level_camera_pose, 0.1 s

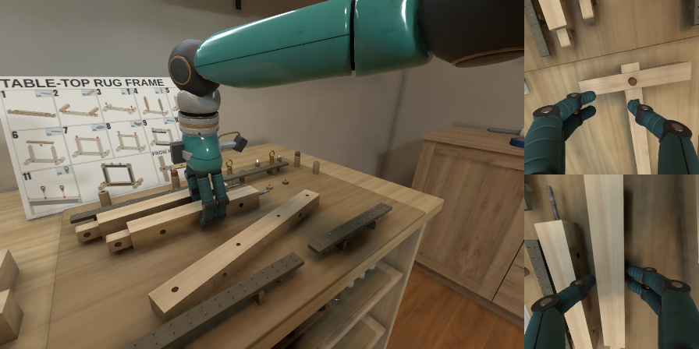R -109 218 373, -8 99 11, 58 14 -80, 44, tips 0 -31 145, 12 30 146, -12 30 146. L -339 141 181, 2 100 7, 38 6 -92, 44, tips 0 31 145, 12 -30 146, -12 -30 146. Base. Head -13 22. Camera 258, 0 38 92, 100 0 0
R473555343492599511558514420044t500500500i500500500m500500500 L415535295502600507538506408044t500500500i500500500m500500500 B500500500 E500500

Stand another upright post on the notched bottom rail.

R473554343492599511558514420042t500502500i500498500m500498500
